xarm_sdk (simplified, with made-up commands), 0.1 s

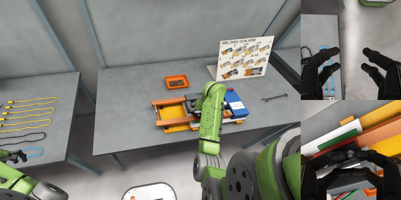R 483 -354 104, 16 -6 -98, 38 92 0, 11, tips 18 -14 131, 18 13 131, -18 6 128, -18 -5 127. L 304 532 165, 0 0 -100, -100 -1 0, 45, tips 19 31 146, 18 -31 146, -18 -31 147, -18 31 146. Base. Head -9 54. Camera 105 -10 826, 57 -9 -81, -15 -99 0
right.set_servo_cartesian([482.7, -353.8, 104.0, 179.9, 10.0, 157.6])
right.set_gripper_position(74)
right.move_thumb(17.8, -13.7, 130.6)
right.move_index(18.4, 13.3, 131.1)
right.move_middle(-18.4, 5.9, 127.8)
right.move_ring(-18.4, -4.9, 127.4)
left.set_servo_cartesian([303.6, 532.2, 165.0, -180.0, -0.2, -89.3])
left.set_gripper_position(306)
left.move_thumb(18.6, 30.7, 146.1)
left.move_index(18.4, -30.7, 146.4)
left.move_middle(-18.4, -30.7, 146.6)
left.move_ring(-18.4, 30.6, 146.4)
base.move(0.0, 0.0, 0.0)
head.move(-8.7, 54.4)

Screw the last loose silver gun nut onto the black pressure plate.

right.set_servo_cartesian([475.8, -361.8, 102.6, 180.0, 9.9, 126.9])
right.set_gripper_position(0)
right.move_thumb(18.2, 3.7, 118.6)
right.move_index(18.4, -13.8, 111.9)
right.move_middle(-18.4, -12.7, 114.1)
right.move_ring(-18.4, 13.8, 113.7)
left.set_servo_cartesian([303.5, 532.1, 165.1, -180.0, -0.2, -89.3])
left.set_gripper_position(308)
left.move_index(18.4, -31.6, 146.3)
left.move_middle(-18.4, -31.5, 146.5)
left.move_ring(-18.4, 30.6, 146.3)
base.move(-0.1, 0.0, 0.0)
